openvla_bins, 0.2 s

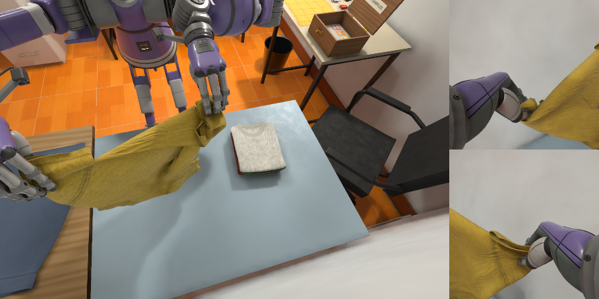R -306 62 357, 32 78 54, 54 32 -78, 0, tips 14 37 125, 22 50 126, 4 48 126, -12 47 122. L -31 -88 451, 15 88 44, -27 -39 88, 4, tips 15 -33 125, 21 -51 126, 3 -52 126, -12 -47 122. Base. Camera 758, 4 -48 -88

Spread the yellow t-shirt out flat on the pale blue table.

137 150 123 123 132 129 0 128 128 128 128 128 128 128 128 128 128 128 128 137 150 123 125 129 128 0 128 128 128 128 128 128 128 128 128 128 128 128 128 128 128
